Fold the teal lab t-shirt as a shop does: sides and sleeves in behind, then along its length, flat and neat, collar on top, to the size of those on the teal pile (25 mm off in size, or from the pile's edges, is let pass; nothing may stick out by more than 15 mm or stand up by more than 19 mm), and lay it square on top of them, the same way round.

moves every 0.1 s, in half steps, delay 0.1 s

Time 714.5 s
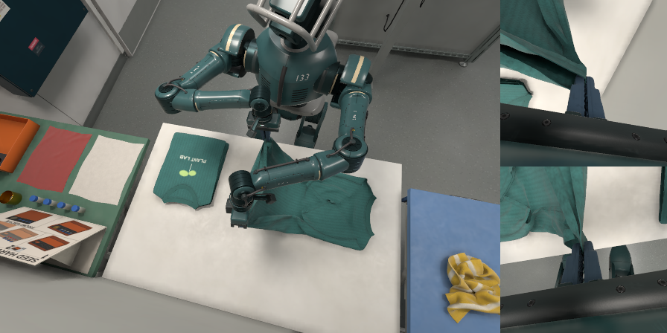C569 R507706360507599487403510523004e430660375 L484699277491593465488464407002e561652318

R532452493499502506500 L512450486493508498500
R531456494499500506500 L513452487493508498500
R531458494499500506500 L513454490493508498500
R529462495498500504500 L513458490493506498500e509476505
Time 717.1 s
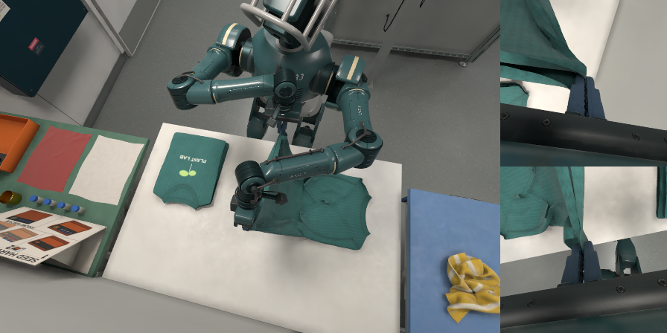C569 R519690357500599486403503523004e445647369 L489682273490591459479458412002e565644318

R537500499 L546500494500496500500 B505486492
R538500500500496500500 L548500496 B506486491
R540500499500496500500 L550500496500496500500e546494500 B506485492
R540500496500496500500 L551500493500496500500 B506485492
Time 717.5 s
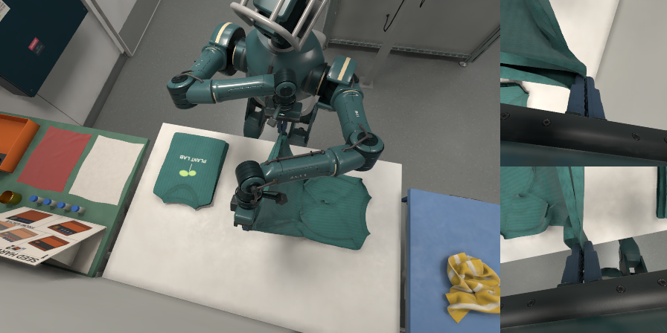C569 R519690357500599486403503523004e445646369 L489682273490591459479458412002e566645316

R537498499 L548500496 B506486492
R536498500500498500500 L545500496499498498500 B506487492
R534500499500496500500 L543500494500496500500 B505487493
R532502498 L539500495 B505488493
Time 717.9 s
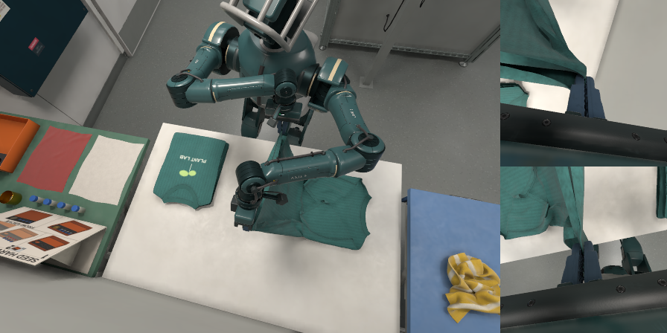C569 R519690357500599486403503523004e445644369 L489682272490591459479457412002e566645315

R526500500 L533498497500498500500 B504490494
R522500498500498500500 L528500496 B503492495
R517500499 L520500497 B502494497
R511500501 L513500500 B502496498
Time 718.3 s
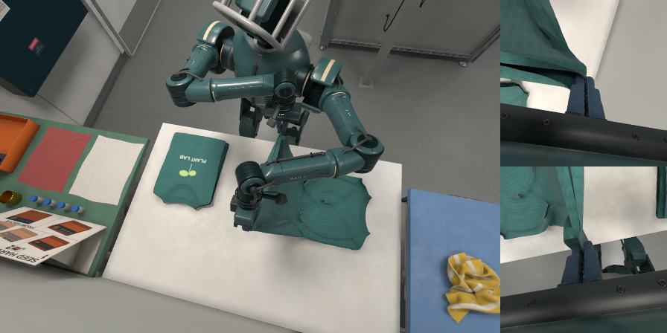C569 R519691357500599486403503523004e445644370 L489682272490591459479458412002e566645315

R506500501 L506498501
L502500499
hold
hold
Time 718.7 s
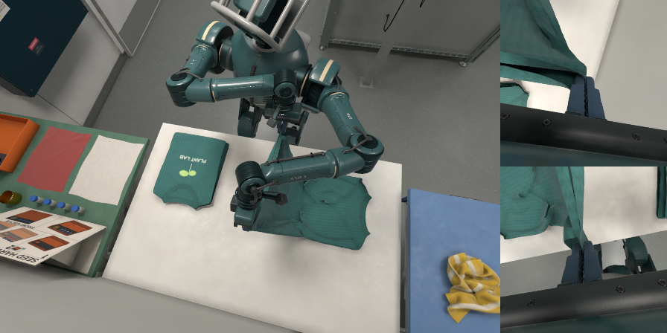C569 R519691357500599486403504523004e445644370 L489682272490591459479458412002e566646315

hold
hold
hold
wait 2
R487512503502500499500 L487514503499500498500
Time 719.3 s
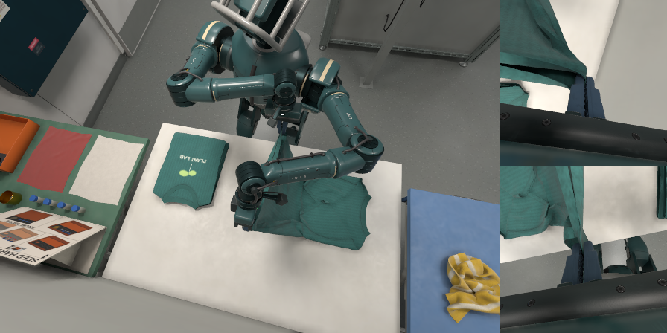C569 R519691357500599486403504523004e445644370 L489682272490591459479458412002e566646315

R477524506500500497500 L474528505
R469534506501500494500 L467540506499500496500
R468536507502500496500 L467542506499500496500
R468540507503500495500 L467546506498500497500
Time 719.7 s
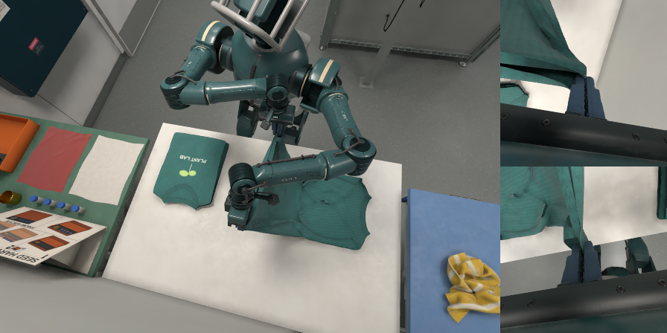C569 R514696358503599486403506523004e439647370 L484688273492591459478458412002e562647314

R465544507503500495500 L465548507496500498500
R465546507503500495500 L462550507498500497500
R462548507502500496500 L461554508498500497500
R461550508502500496500 L461556508496500495500e456514499
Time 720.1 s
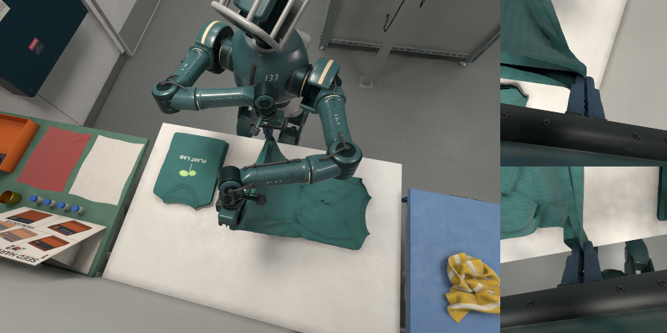C569 R507705360507599488403509523004e430653371 L476699275494590457477457413002e555651313

R459552509501498494500 L459558506
R459556509501498494500 L458558508496502498500
R459556509502500496500 L458562508496502498500
R459556509502500496500 L458562508495500497500
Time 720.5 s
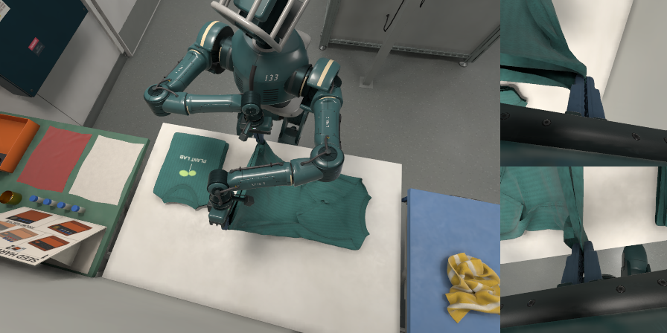C569 R498717362511599489403513523004e419661374 L467711277496589455476455414002e545655312

R456558509502500496500 L459562506495500497500
R455560510502500496500 L459562509
R456560509502500496500 L459562509496502498500e452530510
R458558508 L461560508493502498500e451528513
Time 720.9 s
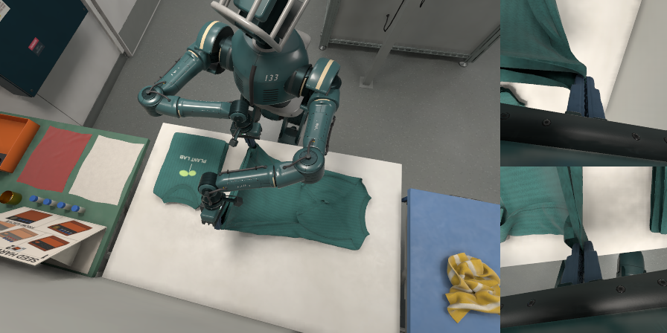C569 R489729364514599491404516523004e409670380 L459725279498588453475454415002e535662313

R456558509500500497500 L461560508e448530515
R459558509500500497500 L462560507494500499500
R461558508500500497500 L464560506494500499500
R465556507500500497500 L467558506493502498500
